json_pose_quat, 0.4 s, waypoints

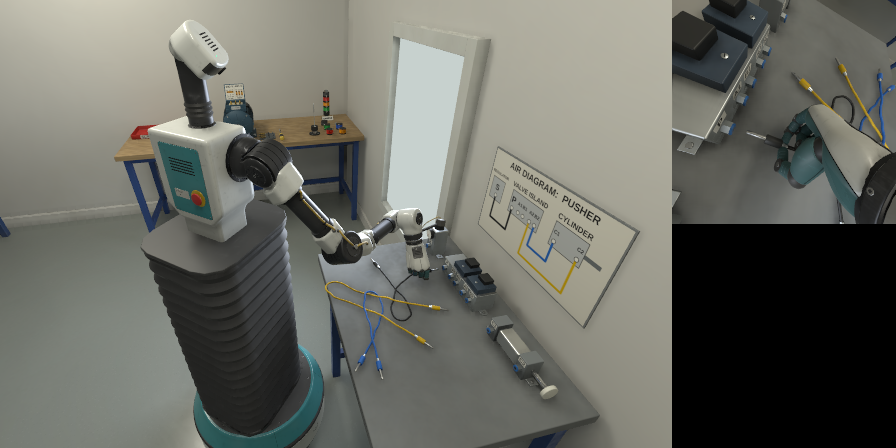R 375 -547 23, 31 -4 -95, -82 -52 -25, 0, tips 17 35 107, 19 54 108, 7 45 63, -10 43 56, -22 42 51. Base. Camera -636 -725 892, 74 39 -55, 46 -89 -1
{"arm": {"position": [0.375, -0.547, 0.023], "rotation": [0.063, -0.858, 0.488, -0.147], "gripper": 0.000, "thumb": [0.017, 0.035, 0.107], "index": [0.019, 0.054, 0.108], "middle": [0.007, 0.045, 0.063], "ring": [-0.010, 0.043, 0.056], "little": [-0.022, 0.042, 0.051]}, "base": [0.000, 0.000, 0.000]}

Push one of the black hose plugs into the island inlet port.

{"arm": {"position": [0.378, -0.551, 0.022], "rotation": [0.062, -0.859, 0.487, -0.148], "gripper": 0.001, "thumb": [0.018, 0.043, 0.102], "index": [0.020, 0.047, 0.104], "middle": [0.007, 0.046, 0.062], "ring": [-0.010, 0.043, 0.055]}}
